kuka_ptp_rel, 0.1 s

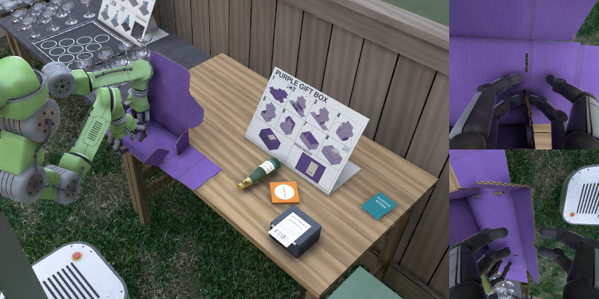R joints -24 -35 63 87 42 -124 -111, 419 -49 881, 25 9 -96, -97 5 -25, 45, tips 18 -31 131, 18 30 130, -18 31 131, -18 -31 130. L joints -11 20 50 13 39 -119 -35, 539 114 795, -22 6 -97, -7 100 7, 37, tips 19 43 145, 18 -10 146, -18 -5 139, -18 9 140. Torso joints 708. Base. Camera -181 -1188 2033, 49 53 -69, 73 -68 0

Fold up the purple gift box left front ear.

R: PTP_REL {A1 -0.13, A2 1.34, A3 -2.89, A4 -0.90, A5 -1.94, A6 3.27, A7 -3.60}
R: GRIP(45.2)
L: GRIP(42.6)
